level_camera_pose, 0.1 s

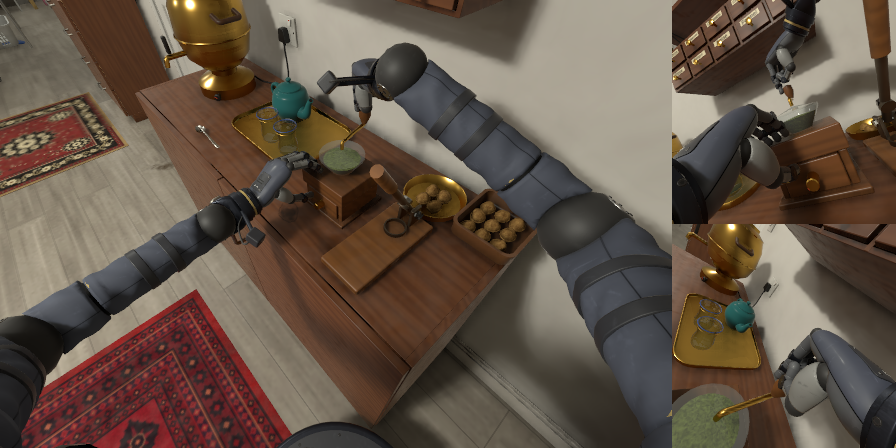R 43 337 601, -7 93 37, -16 -38 91, 0, tips 21 44 81, 18 45 123, 6 44 74, -10 40 66, -22 39 60. L -59 459 501, 69 55 47, -30 81 -51, 44, tips 15 -18 124, 21 -76 125, 4 -76 125, -13 -77 121, -27 -79 109. Camera 548, -1 77 64, 100 2 0
R511584400493593537484462591000t500500500i500500500m500500500r500500500l500500500 L485615375569555547470581449044t500500500i500500500m500500500r500500500l500500500

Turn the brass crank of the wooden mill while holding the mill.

R512584400493593537484463591000i501497498 L485618375569557545470579446029m500511497r501510498
